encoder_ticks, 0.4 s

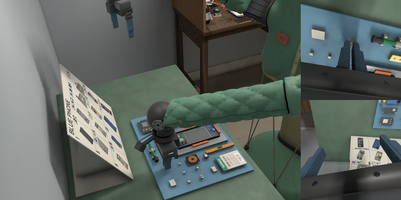R joints 129 47 -110 93 -64 97 -137, 782 -300 343, 0 0 -100, 0 100 0, 110. L joints 109 27 -119 83 110 -73 34, 900 113 35, 0 0 -100, -27 -96 0, 6. Torso joints 540. Camera 1265 716 829, -39 -70 -60, -83 55 -10
3513,2580,792,3108,1317,3155,494,110,3290,2350,695,2992,3298,1220,2429,6,540

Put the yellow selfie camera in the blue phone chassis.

3513,2581,792,3110,1317,3154,494,110,3314,2352,701,3025,3307,1209,2457,0,541
